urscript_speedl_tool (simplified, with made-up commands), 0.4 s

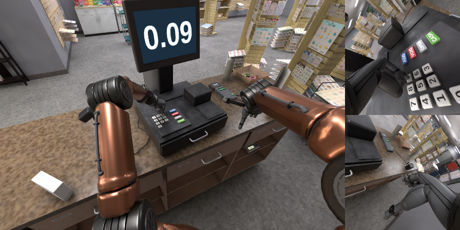R 299 429 435, 0 100 0, 65 0 76, 81, tips 13 -10 103, 18 89 104, 3 90 105, -11 90 102. L -64 589 658, -1 100 0, -65 0 -76, 0, tips 17 -37 68, 15 -40 105, 6 -36 63, -9 -34 56. Camera 749, 0 68 74, 100 0 0

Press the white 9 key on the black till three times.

right: speedl(in_tool([0.000, 0.000, 0.000, 0.00, 0.00, 0.00]), a=5)
right: rq_move(0)
right: set_thumb([0.000, 0.000, 0.000])
right: set_index([0.000, 0.000, 0.000])
right: set_middle([0.000, 0.000, 0.000])
right: set_ring([0.000, 0.000, 0.000])
left: speedl(in_tool([0.000, 0.000, -0.032, 0.00, 0.00, 0.00]), a=5)
left: rq_move(255)
left: set_thumb([0.000, 0.000, 0.000])
left: set_index([-0.002, 0.000, 0.000])
left: set_middle([0.000, 0.000, 0.000])
left: set_ring([0.000, 0.000, 0.000])
